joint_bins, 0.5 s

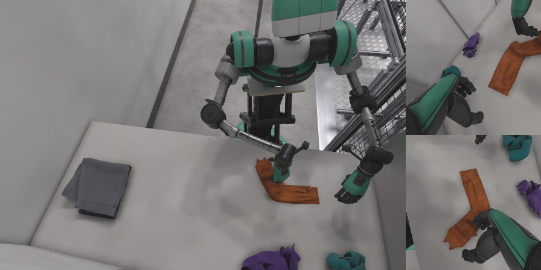R joints 70 31 -73 90 70 -93 30, 448 -88 946, -53 -26 -81, 73 36 -59, 63, tips 15 8 124, 21 86 125, 4 86 125, -12 86 122, -28 88 109. L joints 40 29 -26 87 51 -75 -16, 572 172 943, -1 1 -100, -77 63 1, 50, tips 15 -14 124, 21 -79 125, 4 -79 125, -13 -79 121, -28 -81 109. Torso joints 323. Base. Camera 818 -356 1950, -49 -4 -87, 5 100 -8

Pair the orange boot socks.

104 176 141 204 95 162 152 167 128 128 128 128 128 128 128 128 128 128 128 128 128 128 128 128 128 128 128 128 128 128 133 128 128 128 128 128 128 128 128 128 128 128 128 128 128 128 128 128 128 128
